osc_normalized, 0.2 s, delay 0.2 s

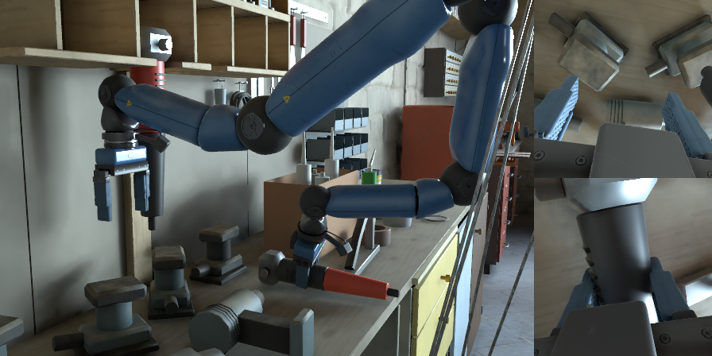R 462 -175 43, 25 -36 -90, 1 -93 38, 54. L 685 214 258, 0 0 -100, 0 -100 0, 94. Camera -49 1017 475, 46 -88 -15, -89 -46 0

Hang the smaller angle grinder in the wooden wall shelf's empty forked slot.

[-0.005, 0.004, 0.021, 0.000, 0.000, 0.000, 0.07, -0.002, 0.002, 0.000, 0.000, 0.000, 0.000, -1.00]
